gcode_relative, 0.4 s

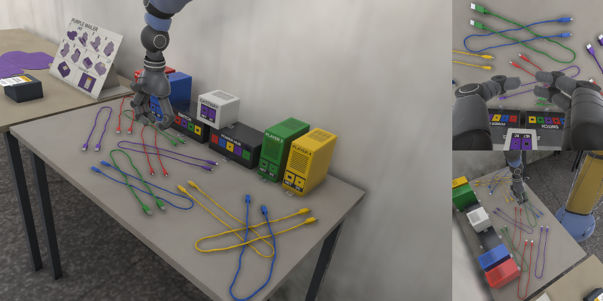R 500 -609 160, -1 0 -100, 67 74 0, 22, tips 0 -23 159, 15 22 160, -15 22 160. Base. Camera -518 -732 673, 86 -9 -50, -4 -99 11

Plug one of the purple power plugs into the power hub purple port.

G91 G1 X14.4 Y-40.7 Z-26.7 A-0.4 B0.0 C-11.3 S22.5
